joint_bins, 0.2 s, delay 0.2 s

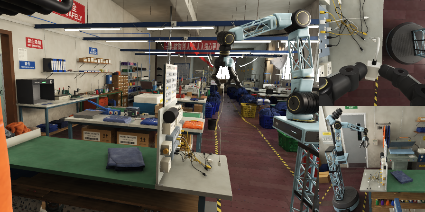R joints -103 -9 -94 110 -24 76 -151, 544 -53 633, -5 -25 -97, -98 22 0, 17, tips 0 -20 176, 30 94 177, 0 21 177, -30 107 171. Torso joints 710. Base. Camera 876 1412 702, 4 -99 -15, -100 -5 3

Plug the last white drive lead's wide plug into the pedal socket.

122 124 125 128 129 127 132 3 128 128 128 128 128 128 128 128 128 128 128 128 128 128 128 128
